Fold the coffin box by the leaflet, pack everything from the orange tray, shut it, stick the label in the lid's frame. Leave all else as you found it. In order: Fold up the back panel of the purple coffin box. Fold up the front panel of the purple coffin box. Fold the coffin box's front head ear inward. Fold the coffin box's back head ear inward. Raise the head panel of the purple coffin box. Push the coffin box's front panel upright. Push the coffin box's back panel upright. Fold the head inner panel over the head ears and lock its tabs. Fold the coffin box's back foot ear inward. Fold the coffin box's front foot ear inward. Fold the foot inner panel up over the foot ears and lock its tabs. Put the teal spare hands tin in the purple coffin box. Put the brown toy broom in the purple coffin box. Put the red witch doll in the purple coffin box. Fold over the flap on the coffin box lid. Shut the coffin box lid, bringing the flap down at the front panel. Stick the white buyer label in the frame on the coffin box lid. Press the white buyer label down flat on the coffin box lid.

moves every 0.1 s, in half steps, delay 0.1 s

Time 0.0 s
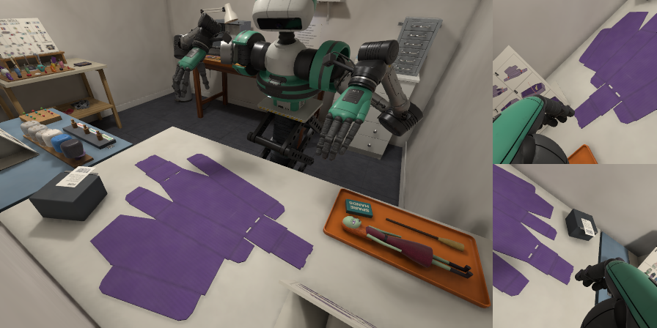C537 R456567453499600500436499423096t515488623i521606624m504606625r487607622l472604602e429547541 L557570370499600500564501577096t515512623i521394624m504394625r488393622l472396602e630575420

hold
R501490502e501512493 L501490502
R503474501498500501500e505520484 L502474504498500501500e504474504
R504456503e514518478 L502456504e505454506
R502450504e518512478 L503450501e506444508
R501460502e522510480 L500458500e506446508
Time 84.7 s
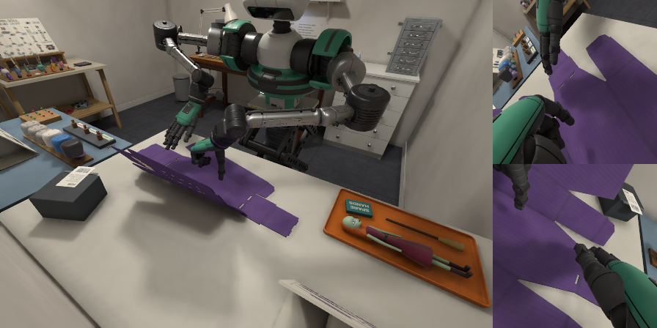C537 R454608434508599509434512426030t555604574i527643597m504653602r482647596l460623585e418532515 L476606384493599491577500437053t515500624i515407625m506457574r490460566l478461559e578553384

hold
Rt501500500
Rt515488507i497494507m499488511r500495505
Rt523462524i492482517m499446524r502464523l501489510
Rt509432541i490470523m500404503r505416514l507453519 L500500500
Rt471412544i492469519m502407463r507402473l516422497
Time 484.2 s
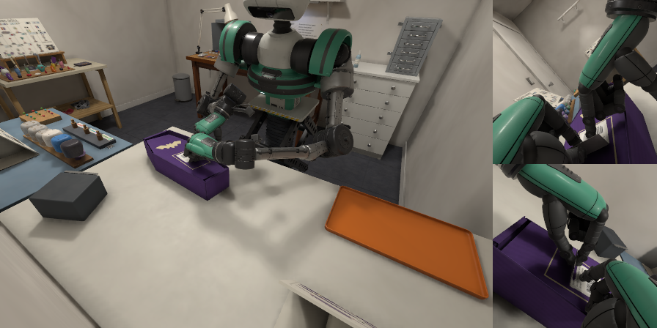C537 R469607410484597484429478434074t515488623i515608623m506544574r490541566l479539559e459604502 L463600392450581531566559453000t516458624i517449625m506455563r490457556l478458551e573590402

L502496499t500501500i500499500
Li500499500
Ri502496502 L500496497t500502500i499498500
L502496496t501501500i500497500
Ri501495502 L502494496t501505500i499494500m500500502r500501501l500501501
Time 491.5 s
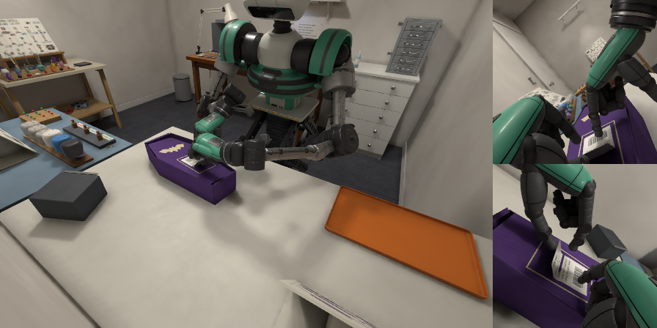C537 R469607410484597484429477434071t515488623i515604624m506544574r490541566l479539559e459604502 L469597387450581531566558453006t515469624i515438626m507457574r490460566l479461560e576588401

hold
hold
hold
hold
hold
Ri500488503
Ri501488503
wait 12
Ri499487503
hold
hold
hold
hold
hold
Ri500488503
hold
hold
hold
hold
hold
hold
hold
hold
hold
hold
hold
R500504503505498496500i500488503
R499496506504496499500i501488503
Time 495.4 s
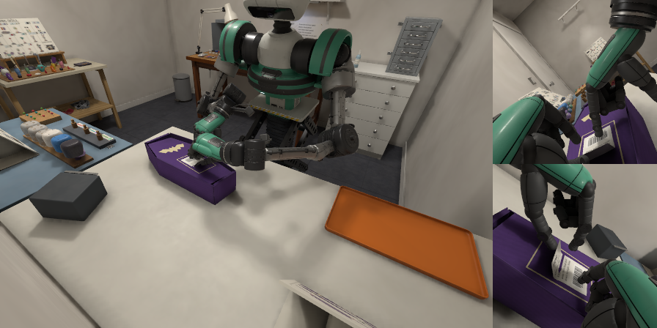C537 R469606410484597484429477433071t515488623i515603625m506544574r490541566l479539559e459604502 L469597387450581531566558453006t515469624i515438626m507457574r490460566l479461560e576588401

R493492508503496500500
R487490510500498500500
R480492510497498502500i500496500
R477496510495498504500i500502499e480494523
R477502510495500506500i499511498
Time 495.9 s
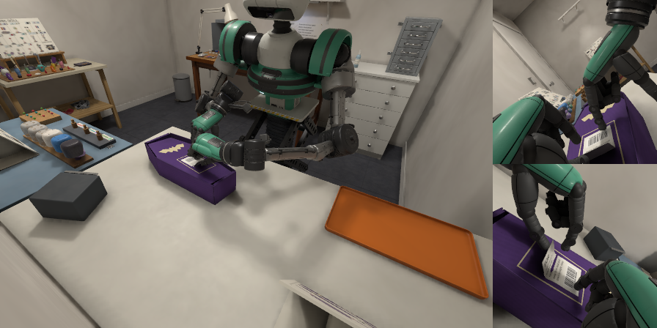C537 R464605412482597482432475432066t515488623i516593626m506544574r490541566l479539559e456603505 L469597387450581531566558453006t515469624i515438626m507457574r490460566l479461560e576588401

R479506508i499513497
R480512507497500502500
R482512506497500502500
R491512504497500502500i500502500
R497512502
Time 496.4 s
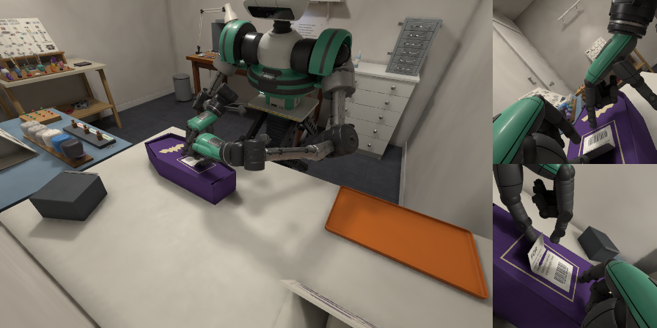C537 R461607413480596480432471432072t515488623i515605624m506544574r490541566l479539559e453603511 L469597387450581531566558453006t515469624i515438626m507457574r490460566l479461560e576588401

R501512502
R501514502
R501518502
R501520502
L498504501492500493500
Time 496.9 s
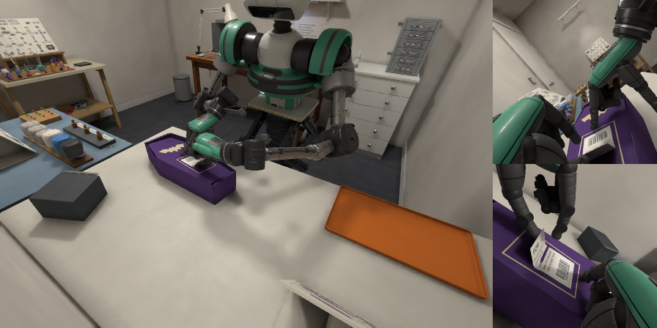C537 R461609413478595478433469433074t515488623i514609622m506544574r490541566l479539559e454603512 L469597387450581531566558453006t515469624i515438626m507457574r490460566l479461560e576588401

Ri501496502 L497506500486498485500e505482484
R497514500i501495502 L498506497483496480500
Ri501494502 L500508497484496479500
Ri502492503 L499508498484498479500
L500508497483498480500
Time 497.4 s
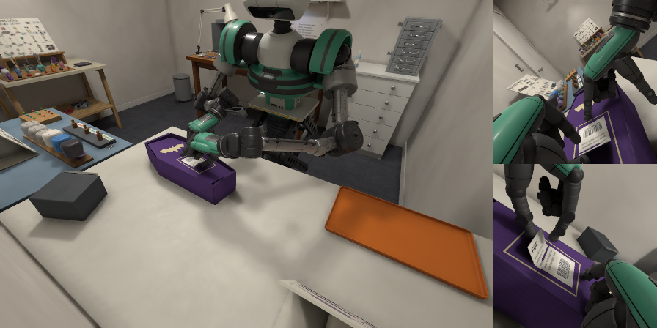C537 R461609413478595477433468433074t515488623i515610622m506544574r490541566l479539559e454603513 L469599386464592517575539447006t515469624i515438626m507457574r490460566l479461560e576584397

Ri502491504 L502506496486498485500
Ri501490504 L504502495490498490500
R499514498i501489504 L504502495
L505500494498500497500
Ri501489504 L507502492
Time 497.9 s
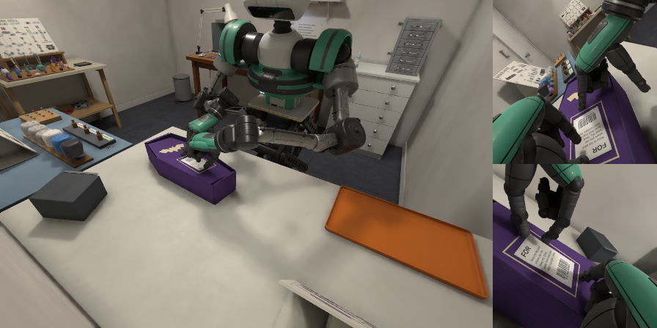C537 R461609413477595477433468433073t515488623i515608623m506544574r490541566l479539559e454603513 L471599385470595511578531446006t515469624i515438626m507457574r490460566l479461560e576581395

Ri502489504 L506500491
L506500491
Ri502488504 L505500494
L504500495
hold
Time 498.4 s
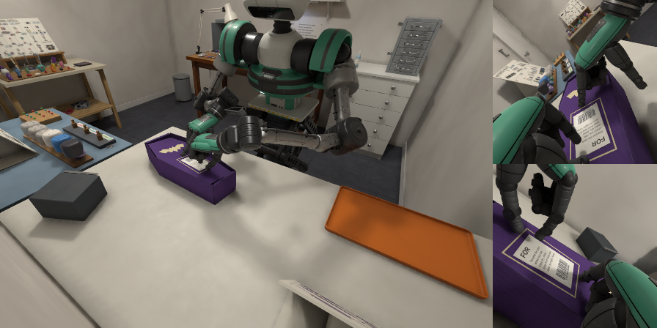C537 R461609413477595477433467434073t515488623i515607623m506544574r490541566l479539559e453603513 L472599384470595511578531446006t515469624i515438626m507457574r490460566l479461560e577581395

Ri501488504
hold
Ri501487504
Ri502487504
hold
Ri502487504 L499502498
hold
Ri501486504
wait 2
R501510502 L507500492504500505500t500495500i501506500
R501502502i502485504 L515498486509500508500
R500496500 L521500484511502512500i501506500
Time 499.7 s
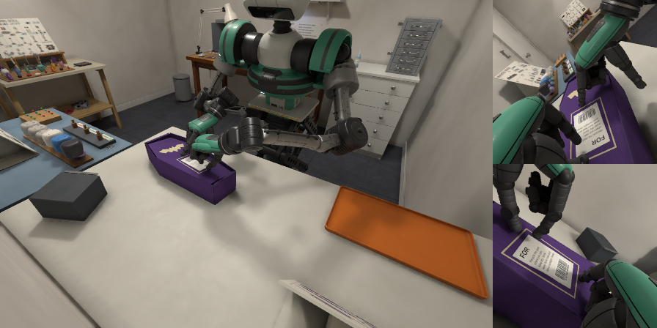C537 R460608413478595477433468433072t515488623i516605624m506544574r490541566l479539559e453603512 L474599382468594513577534447001t515466624i516442626m507457574r490460566l479461560e579582396

R503492500 L520498487511502512500t500496500i500506500
R508488497505500496500 L519500488508502511500t500496500i500506500
R514486495506500495500i500493502 L518500487508502511500t500496500
R517488490506500495500i499499501 L516504488507502510500t500496500
R516492488505500494500i499506499 L514508489509500508500
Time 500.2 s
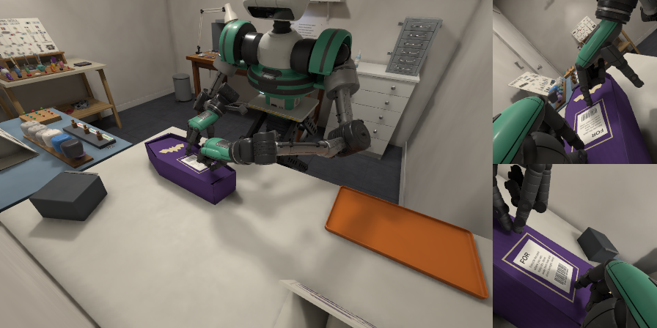C537 R463605412480596481432473432066t515488623i516594627m506544574r490541566l479539559e455603508 L478599380459589521572546448000t515461625i516448626m507457574r490460566l479461560e582584397

R516498488i499510497 L511508492506500505500t500495498i501507498l500499499
R513504490503500498500i499510497 L509508496505502504500m500500497r500500497l501500497
R511508494i499507498 L504508499i501506498l501500497
R508510497502500499500e499498498 L502510499m500500497r500500497l501500497
R504512499 L500510500m500500497r500499497l500499498
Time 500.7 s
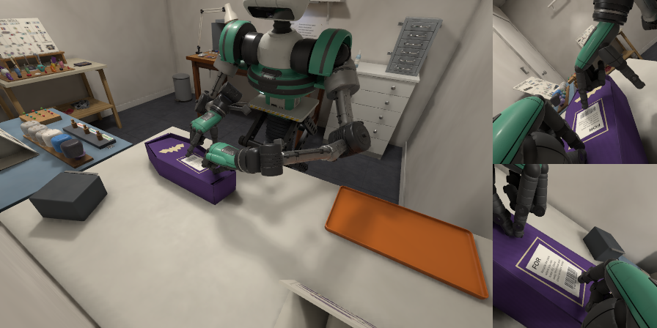C537 R466606410482597483431476432072t515488623i515605624m506544574r490541566l479539559e457603504 L480601378456586525570550450000t515460624i517450625m507457571r490460563l479461556e583585398

R503512500 L498512501i501503499
R501512502 L498516501
R500514500i501500500 L498518501t501491497i502509496
Lt502486494i503515493m500499498r500500498l500499498
L496516501t502486494i503516493m500500497r500500497
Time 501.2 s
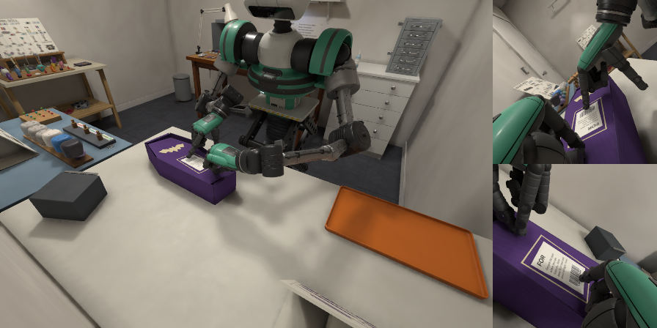C537 R466607410482597482431474432073t515488623i514607623m506544574r490541566l479539559e457603505 L480601378456586525570550450000t514458623i517450625m507456568r490459560l479460554e583586399

R497510500 Lt502488495i503513494m500500497l500499498
Ri502497501 Lt501495498i502506498m500500497r500499497l500499498
Lt501501500i502501500m500500497l500499498
R501508494 Lt500500499i499504498m500499500r500499500l501500500
R510508487i502497501 Lt501495497i501512495
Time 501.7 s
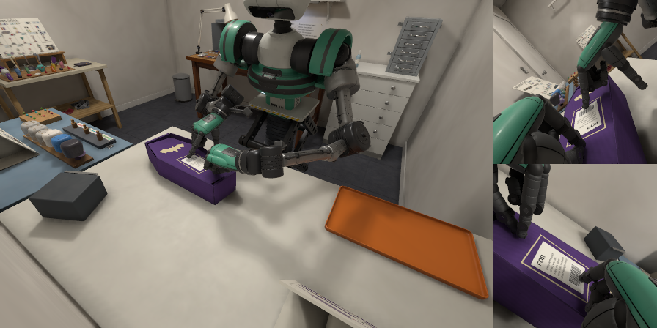C537 R466607410481596482431474432073t515488623i514606623m506544574r490541566l479539559e457603505 L480602378456586525570550450000t514456621i518447626m507456565r490458557l479459552e583586399

R519510478i502497501 Lt501490495i502516492m500499500r499500500
R528510474 Lt501491496i502515493l500500499
R531510472 Li499512494m500500498r500499498
R534510472i504497501 Lt501503501i494498501m500500497r500499498l500500498
R536510471 Lt501509504i494493503m500500498l500499499
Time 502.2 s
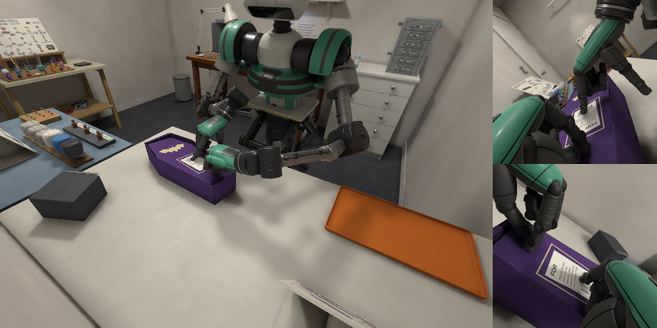C537 R473607404481596482431474433072t515488623i513606623m506544574r490541566l479539559e461603499 L480602379457587525571550450000t512452619i523453624m507455562r490457556l478459551e582586399

R536510471 Lt501509503m500500501r500500501l500500501
R534510472i505497501 Li498497501m500501504r500501503l501501502
R533510473 Lt503514504i498495502m500501512r500503510l501503509
R526510478e512494476 Lt503511504i498496501
R520510483
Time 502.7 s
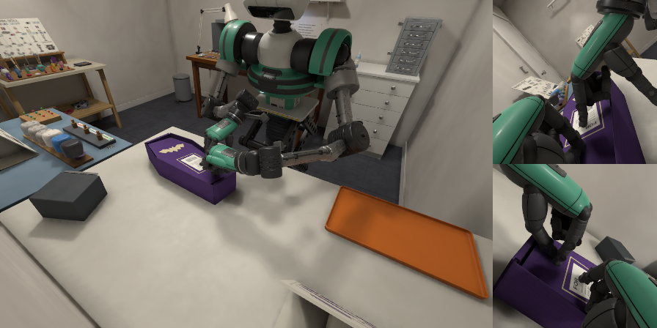C537 R480607399481596482431474433072t515488623i515605624m506544574r490541566l479539559e466602491 L479602379456586525570550450000t512455619i518446626m507456573r490460565l479461559e582586399

R510506487i504497501 Lt503509504i499501500
R503496490
R493492488i504498501 Lt503508504
R484494482i503500500 Lt503510504i500505499
R484504482i501504498 Lt503504502i501512496m500500498r500499498l500499498
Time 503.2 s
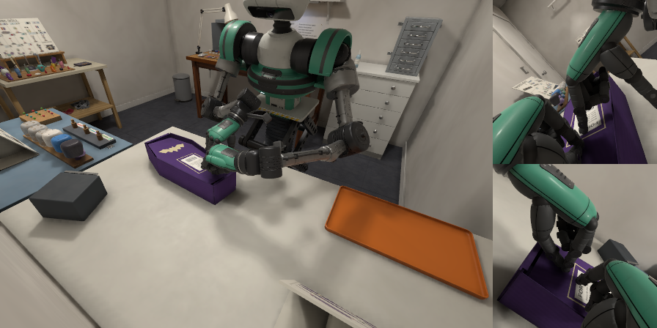C537 R480606396482597483431475432069t515488623i518600626m506544574r490541566l479539559e466601488 L479602379456586525570550450000t512455620i517446626m507456574r490460566l479461560e582586399

R488514487i501506497 Lt504497500i503518493m500500497r500500497l501500497
R491518494i501508497 Lt504495498i503519492m500500497r500500497l501500497
R489518498i500508496 Lt503496499i500513495m500500497r500500497l501500497
R482516506i499509496 Lt504503501i497501499m500500497r500500497
R474514515 Lt505503502m500500497r500500497l500500498
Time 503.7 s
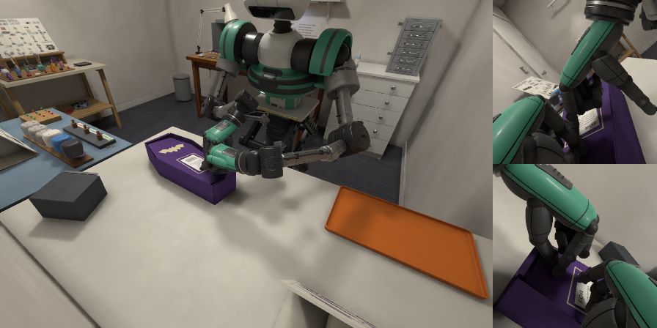C537 R478607395482597481432474432073t515488623i519606624m506544574r490541566l479539559e466601489 L480602379456586525570550450000t510454620i520456623m507456570r490460562l479461556e583586399

R467512522i498505497 Lm500500497r500499498l500499498
R462510526i498503498 Ll500499499
R460508527 Li499503499m499500500r500499500
R460508530i497500499 Lt506502502m500500501l500500501
R460508530i496500499e473500535 Lr500500501
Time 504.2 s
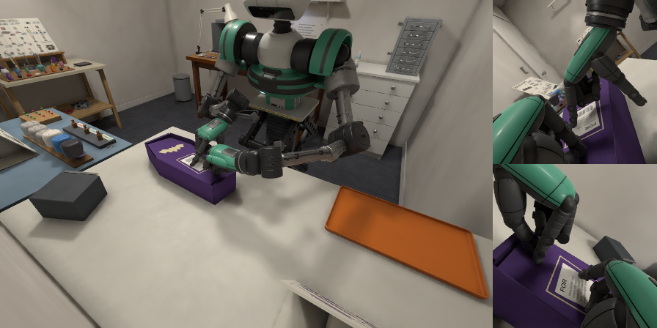C537 R470607401482597482432474432075t515488623i518611622m506544574r490541566l479539559e461603497 L480602379456586525570550450000t509455620i518456623m506456568r490459560l479460554e583586399

R461508529i496499499
R466508525i496498500 Li500501499
R473508520 Lt507502502
R480506513i498498500 Lt507500502i501503499
R488506507i499498500 Lt507499501i501504498r500499499l500500499
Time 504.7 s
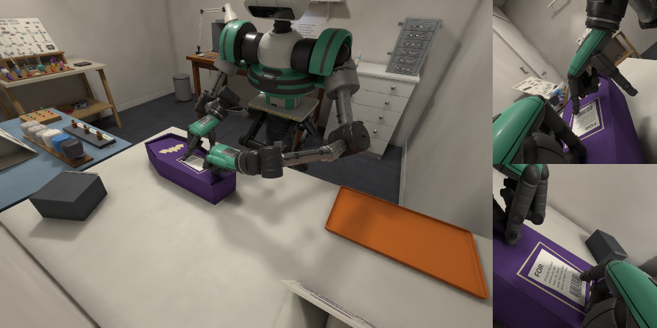C537 R463607406482597482432474432074t515488623i514609622m506544574r490541566l479539559e456602503 L480602379456586525570550450000t509454620i518456623m507456568r490459561l479460555e583586399

R495502506 Lt507498501i501505498m500500499
R503494510 Lt507498500m500500498r499499498
R514492519i500499500 Lt506502502i500505498m500500499r499500499
R528496531 Lr500500501
R531508535i501502499 Lm500500501l501500501
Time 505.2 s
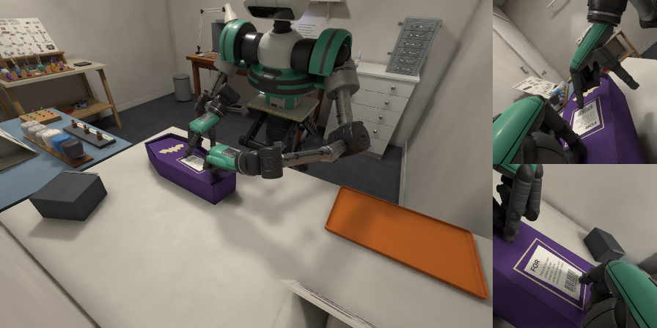C537 R466606410482597483431475432071t515488623i514604624m506544574r490541566l479539559e457603505 L480602379456586525570550450000t509453621i518454624m507456567r490458559l478460554e583586399

R522520526i501502499
R513520510 Lt507503502i500501500m500500502r500501501
R507516500 Lr500501501l500500501
R513512490i501500500 Li500502499m500500502
R521508482 Lt507501501i500503499
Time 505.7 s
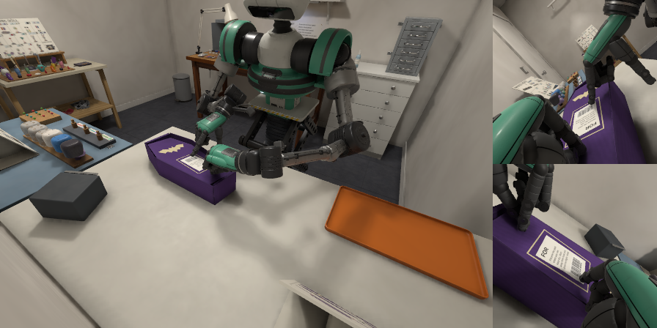C537 R469608413482597482431474432073t515488623i513607623m506544574r490541566l479539559e458605507 L480602379456586525570550450000t509453621i518454624m507456569r490459561l479460556e583586399

R531508475i503498501e513500468 Li500504499m500500499
R535508469i504497502 Lt507499500i500504498r500499499l500500499
R536508468 Lt507498500i501506497m500500498r500499498
R538508467i505496502 Lt507495499i501510496m500500498l500499498
R536508468i505495502 Lt508494498i502510495m500500497r499500497l501499498
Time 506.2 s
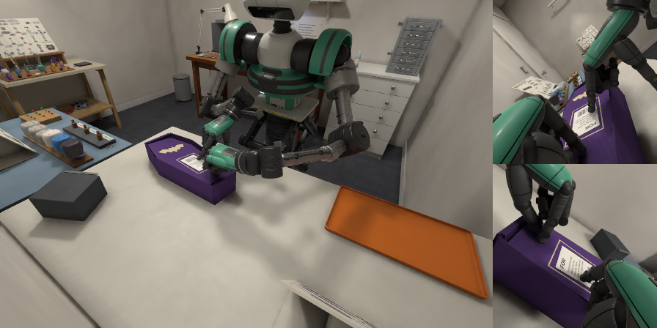C537 R478608406481597482431474433074t515488623i514609622m506544574r490541566l479539559e463604499 L480602379456587525570550450000t508452620i518455623m507456567r490458560l478459554e583586399

R535506469 Lt508493498i502511495m500500497r499499497l501499498
R531506475i504493503 Li502511495m500500497l500499498
R526506478i503492503 Lm500499498r500499498
R516506485 Lt508493498m500499498l500500499
R508506491i502491503 Lt508497500i501507497m500499499
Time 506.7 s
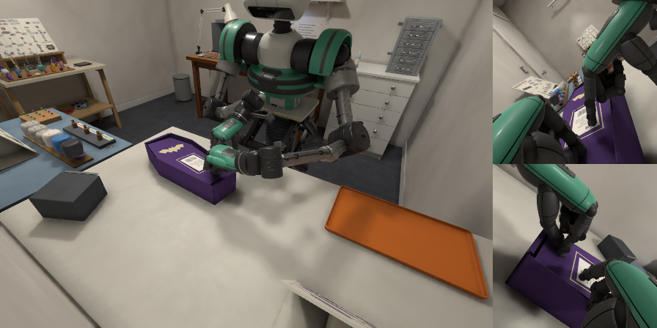C537 R484608402482597482431474433073t515488623i516608623m506544574r490541566l479539559e468604492 L480602379456587525570550450000t509452620i519456623m507455563r490457557l478458552e583586399

R502498496
R502486499i502491503 Lt507497500m500500501
R501474504i502492503 Lt507498500i500506497r500500501l501500501
R501462514e493492490 Lt507499500i500505498m500501502
R499464516i498503499 Lt507498500i501510496
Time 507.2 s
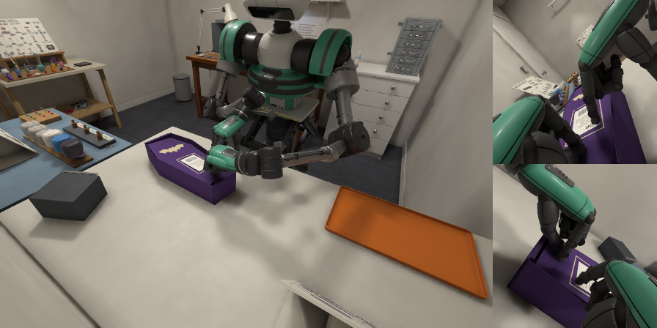C537 R485602403483597483431475432069t515488623i518599626m506544574r490541566l479539559e468603491 L480602378456586525570550450000t509452620i519455624m507455564r490458557l479458552e583586399

R500480510i497506498 Lt506503502i500505498r500500501l500501501
Lt507504502i500499500m500500502r500501502l500501502
Li500499500m500500504r500501503l500501503
Lt508502502i501505498
R497500500 Lt507502502
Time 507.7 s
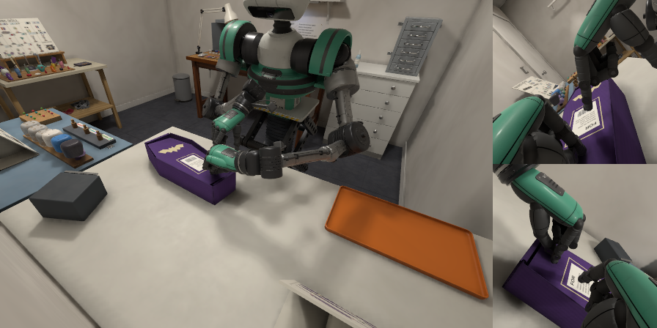C537 R485601404483597483431476432072t515488623i515605624m506544574r490541566l479539559e468602490 L480602378456586525570550450000t508453620i518456623m507456568r490459560l478460555e583586399

hold
R490484510500494500500 L500498500t507507503i500499500r500500501
R475456531500484500500 L500482500t504528506i497475505m500501502r500500502l501500501
R457436549500478500500 L505458496t502548505i496450504m500501505r500502503l501501503
R446432555502474499500 L514432492t506553501i497444501r500502504e512474483
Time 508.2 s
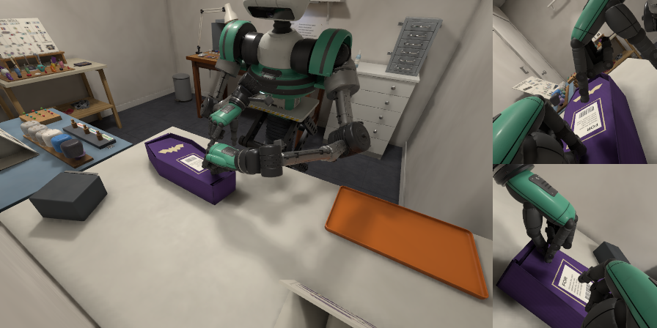C537 R479592411485597481439476425072t515488623i515605624m506544574r490541566l479539559e463602493 L480597378456587525571550450028t511483627i515424629m507457572r490460563l479460557e583585398

R435440546503476498500 L530424487500494497500t504547494i499458496r500501503l500501503
R424448532505478496500 L546426485498484491500t505526494
R414456524506478498500 L555442487499474486500t502508498i500492498r500499501
R409460525506478498500e451482531 L551460492500466483500t500498500
R406462535506480498500e452480536 L545474497500464483500t500496502
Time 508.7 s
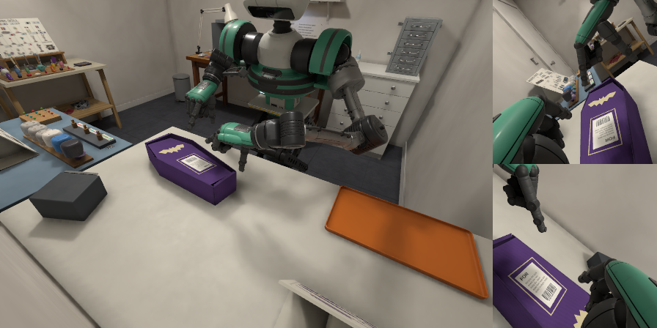C537 R459580419491598483455481413072t515488623i515605624m506544574r490541566l479539559e451599501 L492582375461591516584542464074t515514622i515395624m507457574r490460566l479461560e595578395

R409462545505480496500 L542482499498464481500t500497501
R413464554505480496500 L542484499498464481500
R421472564505480496500 L543486501498464481500
R424482572506480498500e459476575 L542484499498464481500
R427492577506480498500e451464601 L539484499500464480500
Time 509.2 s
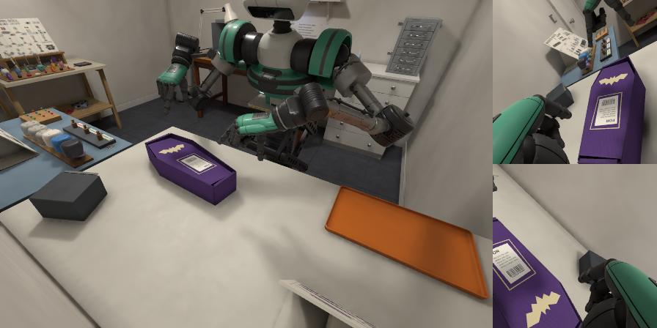C537 R439573434495599487471486405072t515488623i515605624m506544574r490541566l479539559e442595514 L503579374473596504596527493071t515512623i515395624m507457574r490460566l479461560e610570396

R428498578506480498500e465468601 L539484499500464480500
R432504576506480498500 L540484500498466481500
R433508575506480498500 L542484499498466481500
R433510575504480499500 L542486496498464481500
R445508561504484499500e503494548 L532488496500470483500
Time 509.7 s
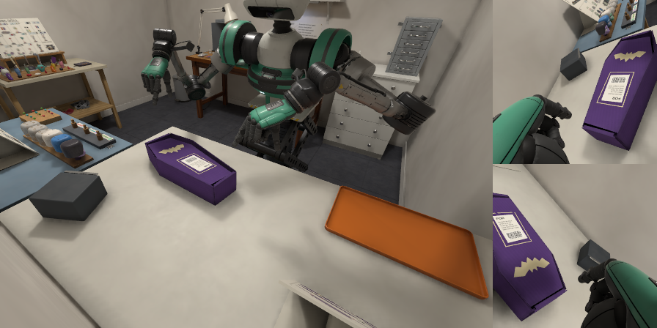C537 R422575453499600490487490401072t515488623i515605624m506544574r490541566l479539559e439591534 L513575373489599498597512523071t515512623i515395624m507457574r490460566l479461560e618560397

R469504533e499492528 L516492498
Re497494510
L502502499500500500500
hold
hold
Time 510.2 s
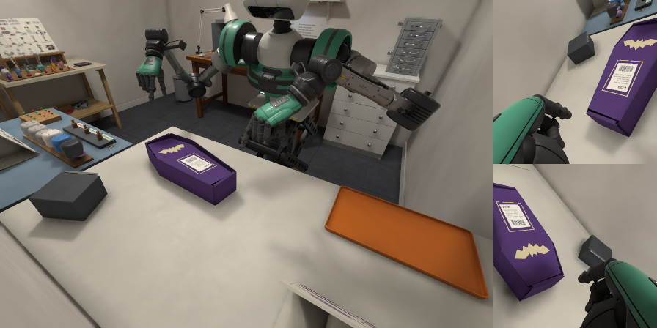C537 R420575455499600492489491401072t515488623i515605624m506544574r490541566l479539559e439590538 L515575373491600498596509526071t515512623i515395624m507457574r490460566l479461560e619559397

L498498501
hold
hold
hold
hold
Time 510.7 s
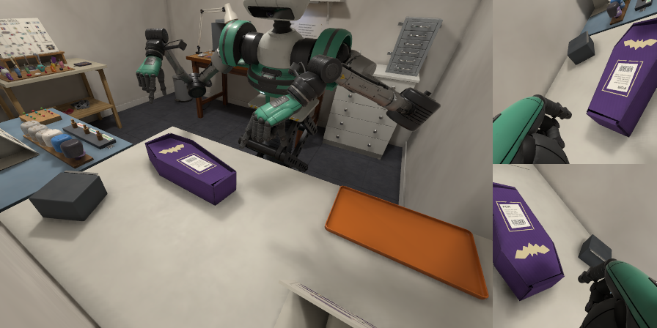C537 R420575455499600492489492401072t515488623i515605624m506544574r490541566l479539559e439590538 L514575373491600498596509526071t515512623i515395624m507457574r490460566l479461560e619559397

hold
hold
hold
hold
hold
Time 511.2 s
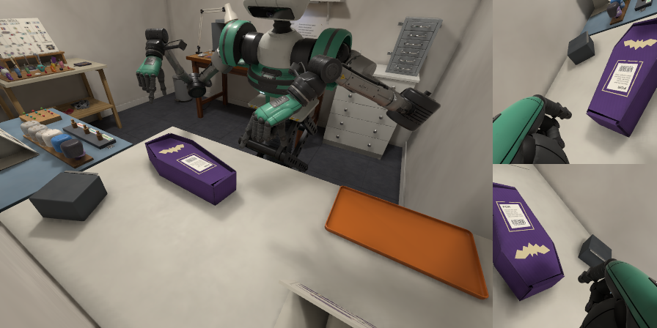C537 R420575455499600492489492401072t515488623i515605624m506544574r490541566l479539559e439590538 L514575373491600498596509526071t515512623i515395624m507457574r490460566l479461560e619559397

done
